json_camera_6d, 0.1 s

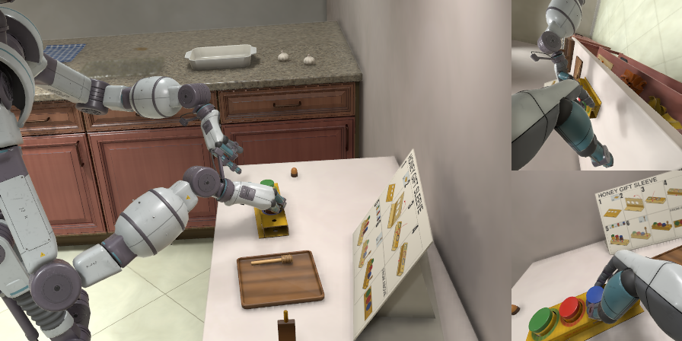R 47 98 1780, 37 32 87, 89 16 -44, 22, tips 21 26 153, 23 83 155, 9 55 78. L -59 -38 2011, 71 60 36, 2 -53 85, 74, tips 21 6 153, 22 -122 154, 9 -54 93. Camera 1815, -7 -89 -45
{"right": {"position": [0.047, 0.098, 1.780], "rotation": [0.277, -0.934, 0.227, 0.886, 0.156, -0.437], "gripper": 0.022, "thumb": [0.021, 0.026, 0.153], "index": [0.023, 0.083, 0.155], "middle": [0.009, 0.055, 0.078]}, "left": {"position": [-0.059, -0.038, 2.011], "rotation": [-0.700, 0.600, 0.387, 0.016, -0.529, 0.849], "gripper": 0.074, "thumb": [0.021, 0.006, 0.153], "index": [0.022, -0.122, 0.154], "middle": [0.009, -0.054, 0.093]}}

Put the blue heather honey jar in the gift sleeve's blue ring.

{"right": {"position": [0.047, 0.098, 1.780], "rotation": [0.277, -0.934, 0.227, 0.886, 0.156, -0.437], "gripper": 0.007, "thumb": [0.022, 0.039, 0.151], "index": [0.024, 0.070, 0.152], "middle": [0.009, 0.055, 0.078]}, "left": {"position": [-0.059, -0.038, 2.011], "rotation": [-0.700, 0.600, 0.387, 0.016, -0.529, 0.849], "gripper": 0.074, "thumb": [0.021, 0.006, 0.153], "index": [0.022, -0.122, 0.154], "middle": [0.009, -0.054, 0.093]}}
